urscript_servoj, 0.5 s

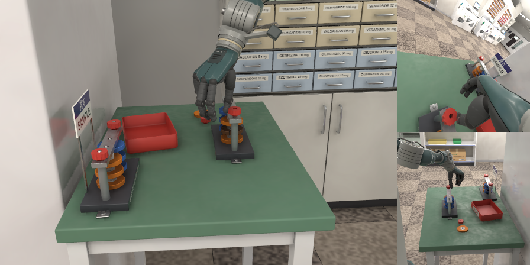R joints 78 27 -102 99 58 -42 31, 514 79 120, -1 -1 -100, 58 81 -1, 43, tips 11 17 124, 23 74 125, 6 74 125, -10 40 66, -22 39 60. Torso joints 827. Camera 451 921 406, 12 -92 -37, -99 -12 -3
servoj([1.3569, 0.4728, -1.7792, 1.7276, 1.0060, -0.7247, 0.5361])
rq_move(142)
set_thumb([0.011, 0.017, 0.124])
set_index([0.023, 0.074, 0.125])
set_middle([0.006, 0.074, 0.125])
set_ring([-0.010, 0.040, 0.066])
set_little([-0.022, 0.039, 0.060])
set_torso([0.827])

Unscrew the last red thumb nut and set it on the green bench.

servoj([1.3245, 0.4849, -1.7639, 1.8255, 0.8992, -0.7795, 0.6430])
rq_move(153)
set_thumb([0.016, 0.021, 0.124])
set_index([0.023, 0.075, 0.125])
set_middle([0.006, 0.075, 0.125])
set_little([-0.021, 0.039, 0.060])
